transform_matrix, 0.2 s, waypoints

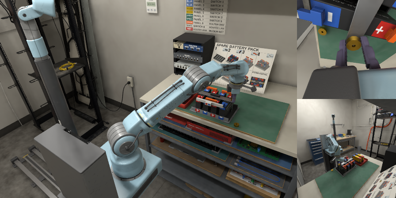R 691 -264 131, 0 0 -100, 89 45 0, 27. Base. Camera -374 -536 836, 64 54 -54, 60 -80 -9
matrix: -0.450 0.893 -0.003 0.691 0.893 0.450 0.000 -0.264 0.002 -0.002 -1.000 0.131; gripper: 0.027
base: 0.000 0.000 0.000

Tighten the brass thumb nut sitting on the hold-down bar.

matrix: 0.151 0.988 -0.002 0.690 0.988 -0.151 0.002 -0.256 0.002 -0.002 -1.000 0.131; gripper: 0.000
